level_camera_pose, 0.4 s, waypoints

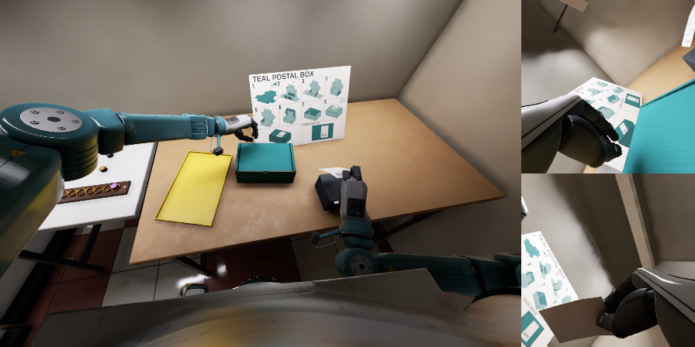R 237 389 274, 32 40 86, -6 -90 44, 0, tips 15 42 123, 21 52 126, 4 53 125. L -31 449 498, 39 88 26, -72 47 -51, 4, tips 15 -37 124, 21 -56 125, 4 -56 125. Base. Head -6 54. Camera 1417, 0 81 59, 100 0 0
R559597319532540586494410544000t500500500i500500500m500500500 L492612374539588526428547449004t500500500i500500500m500500500 B500500500 E500500

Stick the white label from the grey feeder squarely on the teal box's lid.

R540597333535539585493410544000t501515494i499488495m500494497 L492612374539588526428547449005t499500500
